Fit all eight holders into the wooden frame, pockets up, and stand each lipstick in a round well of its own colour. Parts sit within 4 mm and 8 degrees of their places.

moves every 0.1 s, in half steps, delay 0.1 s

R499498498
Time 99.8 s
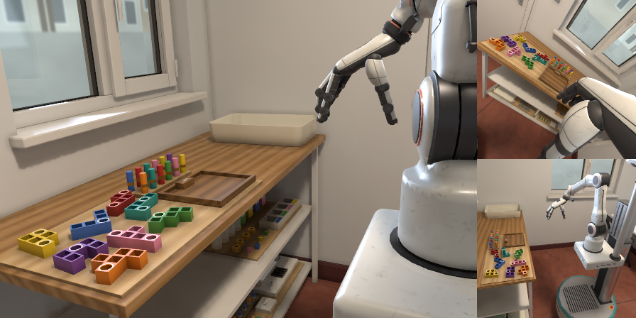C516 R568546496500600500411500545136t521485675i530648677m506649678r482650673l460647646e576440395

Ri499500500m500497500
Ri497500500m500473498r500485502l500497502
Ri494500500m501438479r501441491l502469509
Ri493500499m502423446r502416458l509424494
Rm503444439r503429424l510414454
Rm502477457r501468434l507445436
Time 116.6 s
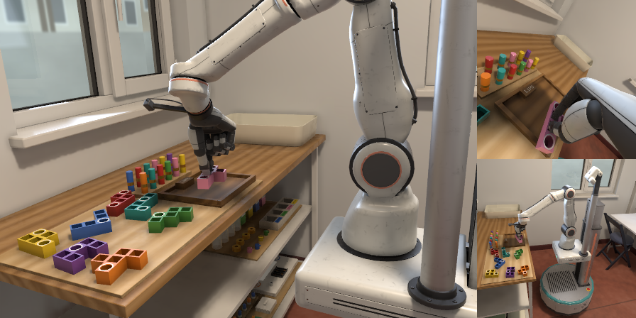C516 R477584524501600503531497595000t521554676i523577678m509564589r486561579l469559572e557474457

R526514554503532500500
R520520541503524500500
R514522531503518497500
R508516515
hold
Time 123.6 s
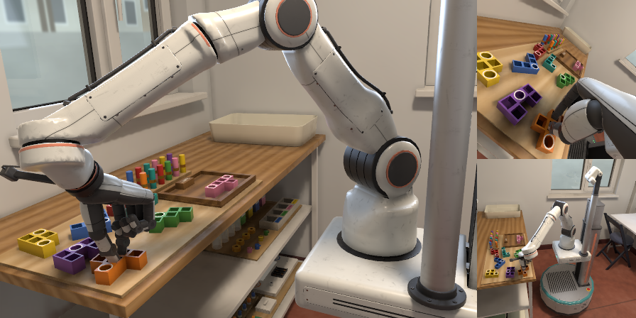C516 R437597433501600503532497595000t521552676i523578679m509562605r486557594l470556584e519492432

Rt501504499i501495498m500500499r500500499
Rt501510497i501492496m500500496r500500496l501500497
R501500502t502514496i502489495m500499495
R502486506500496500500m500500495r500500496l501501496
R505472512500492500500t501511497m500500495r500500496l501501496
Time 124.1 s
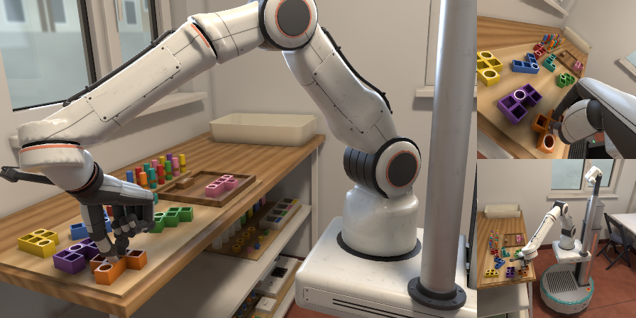C516 R437596434501600503531497595000t521554676i523577678m509561600r486557590l470556581e519492432

R506466522498484501500m500500495r500500496
R508470530497476500500m500500496r500501496l500501497
R510474539499470498500m500500496r500501496l500501497
R511478543500466500500m500500496r500501496l500501497
R510482545500464500500m500500496r499501496l500501497
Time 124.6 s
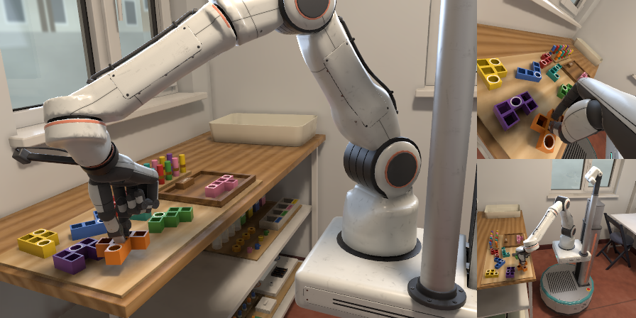C516 R438589442501600502507498600000t521554676i523577678m509562594r487557584l470558576e530484438

R510484545500464500500m500501496l500501497
R511486546500464500500r499502498
R513486545500464503500
R511488546500464503500m500501499r500502499
R511490546500464500500
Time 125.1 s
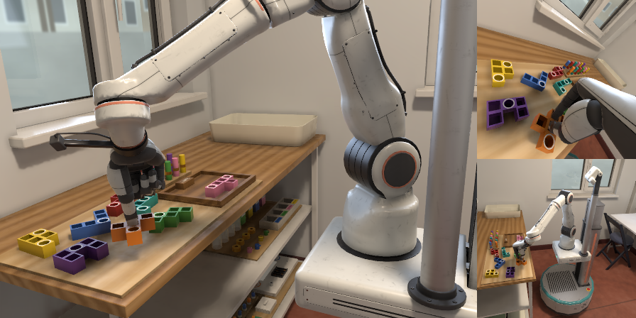C516 R441586454500600501473499596000t521554676i523577678m509563590r486559580l469559573e545477446

R511490546500466500500r500502499
R513490545500466503500
R513490545500464503500
R511492546500464503500
R511492546498464501500
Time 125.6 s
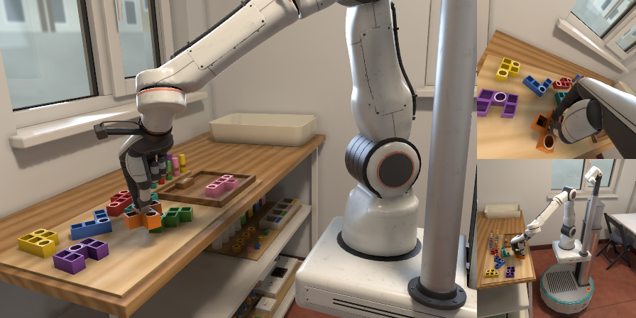C516 R443585466500600500442500581000t521554676i523577678m509564589r486561580l469559572e558474451

R511492546498464501500
R512492548498464501500
R511494546498464501500
R511494546500464503500
R511492543500466503500
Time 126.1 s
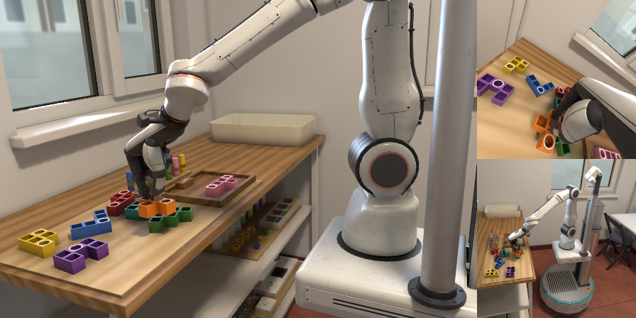C516 R446583478500600499417501556000t521554676i523577678m509564589r486561580l469559572e568473452

R511494540498470501500
R509494535498476501500
R508496533500476503500
R506496532501476502500
R508496530500476500500
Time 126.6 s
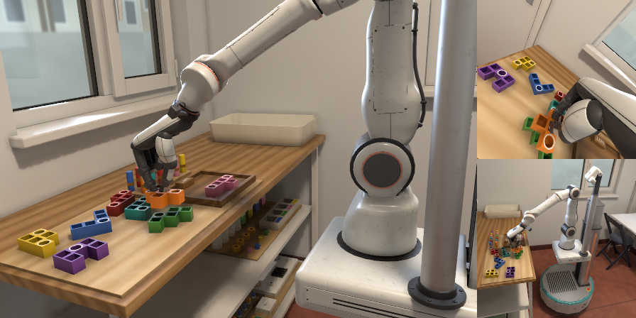C516 R448582488499600499406500533000t521554676i523577678m509564589r486561580l469559572e569473452

R508496530498476501500
R506496532498476501500
R508496533498474501500
R509498535498470501500
R510496542498466501500t502511497
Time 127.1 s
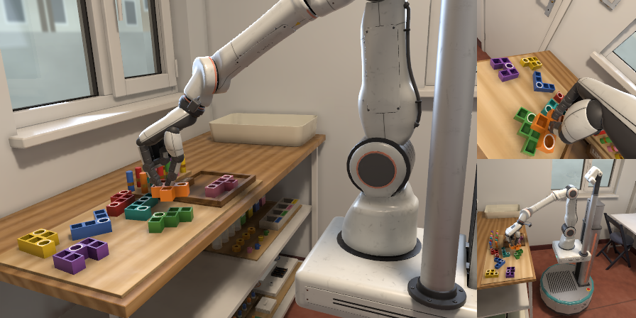C516 R450582497499600498400499509000t521554676i523577678m509564589r486561580l469559572e565473455

R510496545498466501500
R510496547498464501500
R511498546498464501500
R511498546500464503500
R511498546501464502500
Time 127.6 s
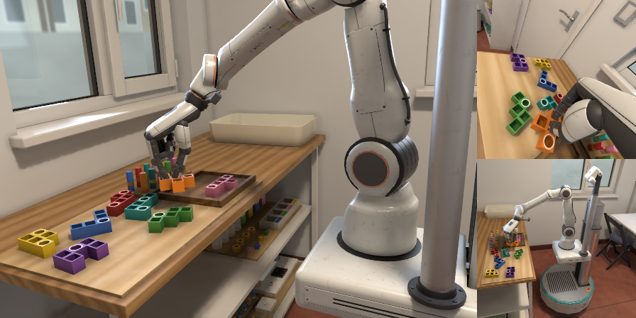C516 R452581509497600497403497476000t521554676i523577678m509564589r486561580l469559572e556475463

R511500546500462500500
R511500543499462498500
R511500546499464498500
R511500546500464500500
R511502546498464501500
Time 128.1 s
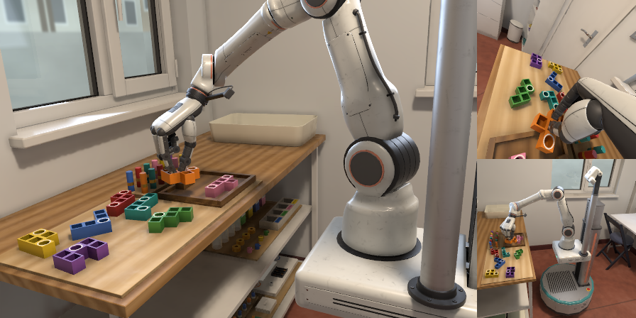C516 R454581521497600497418496443000t521554676i523577678m509564589r486561580l469559572e546480477

R511504543499464498500
R510506545499464498500
R510506545500464500500
R510510539500466500500
R509514535500472500500
